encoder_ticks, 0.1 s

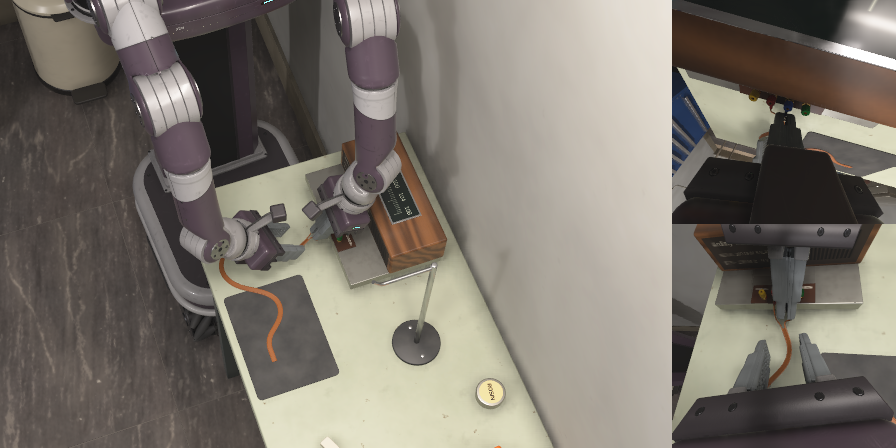R joints -1 74 23 70 69 46 20, 442 -32 45, -11 67 -73, 99 14 -1, 40. L joints -11 68 22 72 47 31 55, 445 30 44, -14 -36 -92, 99 -6 -13, 3. Torso joints 850. Camera 1291 -375 1782, -43 22 -88, 41 91 3
2036,2887,2310,2840,2831,2575,2271,40,1926,2824,2296,2869,2585,2402,2674,3,850

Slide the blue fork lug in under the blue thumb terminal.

2036,2887,2310,2840,2831,2575,2271,40,1928,2823,2297,2870,2584,2402,2672,0,850
